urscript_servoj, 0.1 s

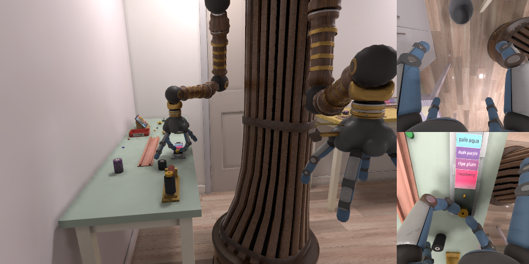R joints -31 -29 27 119 13 -93 -89, 344 -306 34, 0 0 -100, -10 99 0, 25, tips 0 -22 163, 146 0 158, 0 22 163, -146 0 157. L joints 23 4 6 110 0 -114 61, 492 466 147, 0 0 -100, 0 -100 0, 195, tips 0 110 179, 110 0 179, 0 -110 179, -110 0 179. Torso joints 568. Base. Camera 1095 537 445, -71 -65 -27, -67 74 -4
servoj([-0.5347, -0.5051, 0.4698, 2.0805, 0.2246, -1.6231, -1.5447]) # right
rq_move(223) # right
set_thumb([0.000, -0.022, 0.163]) # right
set_index([0.146, 0.000, 0.158]) # right
set_middle([0.000, 0.022, 0.163]) # right
set_ring([-0.146, 0.000, 0.157]) # right
servoj([0.4100, 0.0719, 0.0962, 1.9120, -0.0071, -1.9840, 1.0615]) # left
rq_move(0) # left
set_thumb([0.000, 0.110, 0.179]) # left
set_index([0.110, 0.000, 0.179]) # left
set_middle([0.000, -0.110, 0.179]) # left
set_ring([-0.110, 0.000, 0.179]) # left
set_torso([0.568])
set_base([0.000, 0.000, 0.0000])

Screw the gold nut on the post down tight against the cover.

servoj([-0.4327, -0.4829, 0.4159, 2.0806, 0.1930, -1.6337, -1.2991]) # right
rq_move(236) # right
set_thumb([0.000, -0.017, 0.163]) # right
set_middle([0.000, 0.017, 0.163]) # right
set_base([0.000, 0.000, 0.0003])
